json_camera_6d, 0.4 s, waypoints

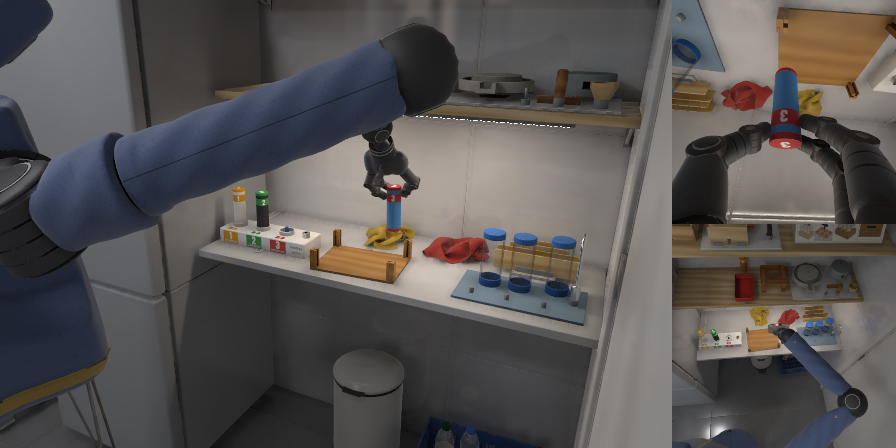R 158 -90 1436, 25 51 82, -92 -13 37, 30, tips 0 -26 175, 15 28 177, -15 25 177. Base. Camera 652, 0 -94 -34
{"arm": {"position": [0.158, -0.090, 1.436], "rotation": [-0.297, 0.850, -0.434, -0.921, -0.134, 0.366], "gripper": 0.030, "thumb": [0.000, -0.026, 0.175], "index": [0.015, 0.028, 0.177], "middle": [-0.015, 0.025, 0.177]}, "base": [0.000, 0.000, 0.000]}

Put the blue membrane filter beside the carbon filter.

{"arm": {"position": [0.030, -0.111, 1.509], "rotation": [-0.167, 0.858, -0.485, -0.978, -0.084, 0.189], "gripper": 0.015, "thumb": [0.000, 0.010, 0.157], "index": [0.015, -0.004, 0.164], "middle": [-0.015, -0.003, 0.166]}, "base": [0.000, 0.000, 0.000]}
